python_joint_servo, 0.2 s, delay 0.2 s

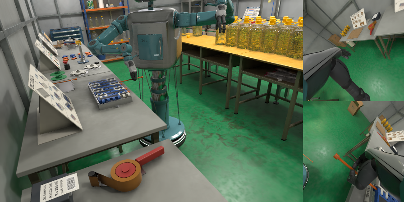R joints 64 32 -86 121 39 -75 46, 373 -50 882, -10 -15 -98, 73 66 -17, 0, tips 18 36 106, 19 54 107, 7 44 68. L joints 102 113 -61 124 91 -87 26, 304 500 1189, 0 0 -100, -97 -25 0, 96, tips 15 26 116, 21 -120 116, 4 -119 117. Torso joints 336. Base. Camera 1589 582 1365, -83 -35 -43, -35 93 -8
right.servo_j([1.117, 0.567, -1.497, 2.120, 0.680, -1.312, 0.810])
right.gripper.move(0.000)
right.move_thumb(0.018, 0.036, 0.106)
right.move_index(0.019, 0.054, 0.107)
right.move_middle(0.007, 0.044, 0.068)
left.servo_j([1.787, 1.966, -1.068, 2.167, 1.595, -1.517, 0.461])
left.gripper.move(0.096)
left.move_thumb(0.015, 0.026, 0.116)
left.move_index(0.021, -0.120, 0.116)
left.move_middle(0.004, -0.119, 0.117)
torso.move(0.336)
base.move(0.000, 0.000, 0.000)

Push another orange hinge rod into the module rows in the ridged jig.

right.servo_j([1.122, 0.587, -1.490, 2.113, 0.695, -1.295, 0.788])
right.move_index(0.019, 0.052, 0.106)
right.move_middle(0.007, 0.044, 0.067)
left.move_thumb(0.014, 0.026, 0.116)
